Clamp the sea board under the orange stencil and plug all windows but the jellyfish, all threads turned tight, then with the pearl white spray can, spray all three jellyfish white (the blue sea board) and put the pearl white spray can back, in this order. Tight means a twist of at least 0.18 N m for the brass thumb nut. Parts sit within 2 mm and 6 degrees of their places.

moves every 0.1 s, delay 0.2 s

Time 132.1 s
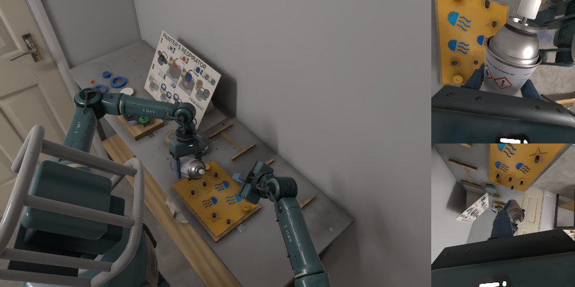C550 R514705389453563561452539422000e552680281 L477728408500592460416478451066e403674437

R450506521510500508500 L476499528507501506500
R454506520510500507500 L486499517504501504500
R464506514507500506500e493508518 L494499508502501502500
R476504509505500504500
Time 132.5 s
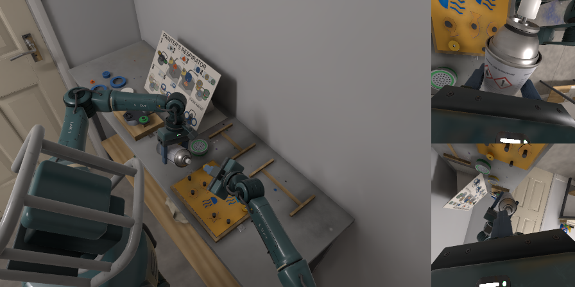C550 R490707399445546570446545429000e549688292 L465728423489595472417475449066e395673436

R488502504
hold
hold
hold
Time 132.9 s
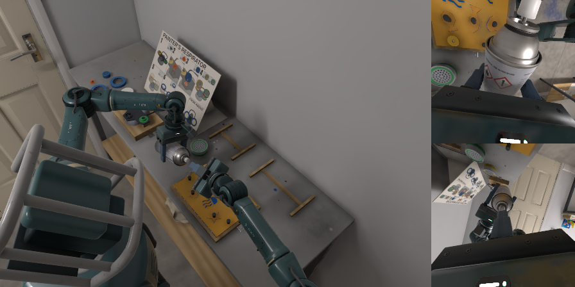C550 R483709402444541572444546431000e548689295 L464728423488595473417475450066e395673436

hold
R497503505 L499500500501500500500
R493505511 L499501500
R491506513 L499500499
R492506512 L501499498
R493505509 L503497497501500500500
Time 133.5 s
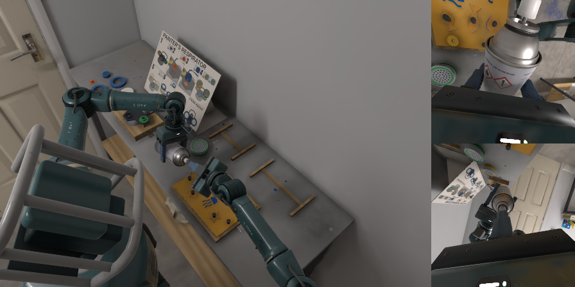C550 R482710404444541572445546431000e547690298 L464728423488596473417476449066e395673436

R495504506 L503497496
R494503506 L504496494
R494504506 L505496494
R494504505
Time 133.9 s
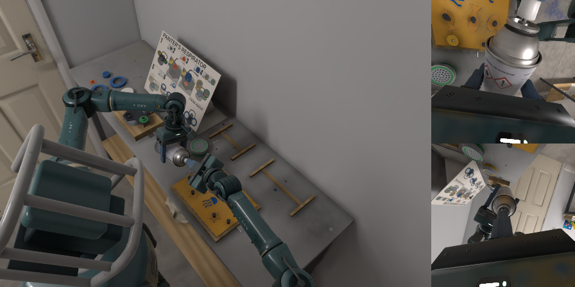C550 R480711407444541572444546431000e545691301 L464728423488596474418476449066e395673436

L505495494
hold
hold
L505494496
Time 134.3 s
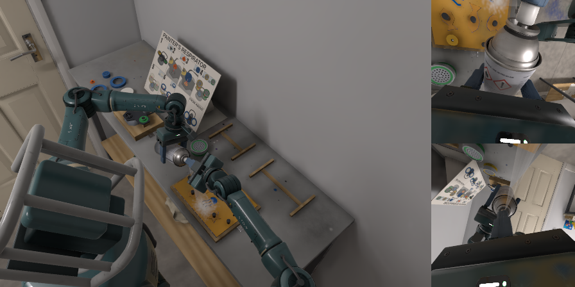C550 R479711408444541572444546431000e545691302 L464729423488596474418476448066e395673436

R494505504501500500500 L505494496501502499500
R494506504502500501500 L505495497
R495506505 L506495497501502499500
R497505506500500500500 L508494498
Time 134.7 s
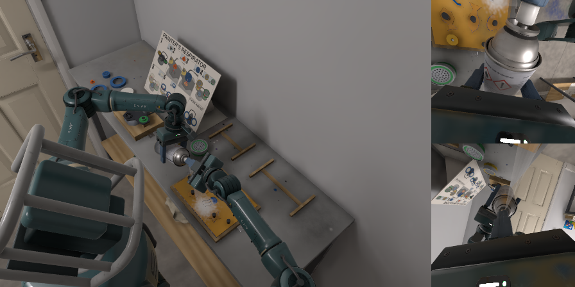C550 R479711408444540573444547432000e545691302 L464729423487596475418476448066e395673436

R498504506 L509494498
R499505506500500500500 L510495497
R499505506 L510495497
R499504506 L510494497
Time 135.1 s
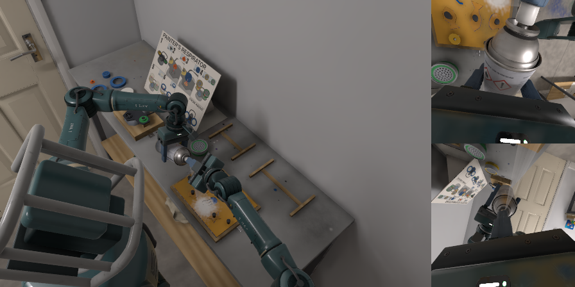C550 R480712409445538574443547433000e545692302 L465729424487596477418476449066e396673437

R499504506 L510494497
R499504506 L509495498500501499500
R500504506 L509496498
R499504506 L509495498
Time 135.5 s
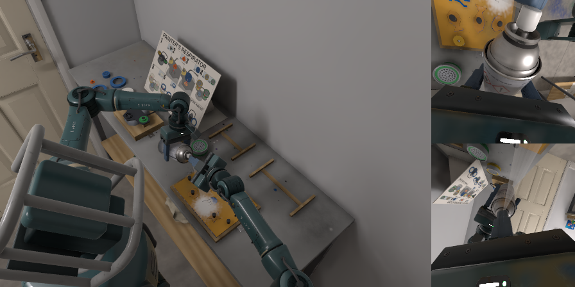C550 R482712410445538574443547433000e544694302 L468728425487596476417476449066e399673437

R499503506 L509495498
R500504505 L509495498
R500504505 L509495498
R500504506 L509495498
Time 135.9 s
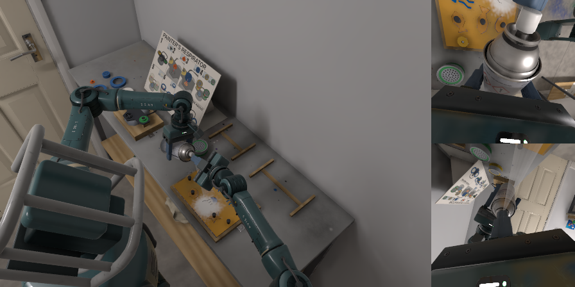C550 R484712412445538574443548433000e544694302 L470729426487596477417476449066e401673437

R499504506 L509495499
R499504505 L509495498
R499504505 L509495498
R500504505 L509495498
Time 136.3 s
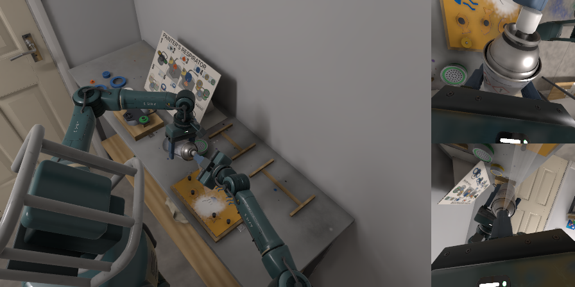C550 R486712413444538574443548433000e544695302 L471729427487596477418476449066e403673437

R500504506 L509495498e508496500
R500504506 L509495498e509496500
R499504505 L509495498e508497500
R499505505 L508496498e506497499
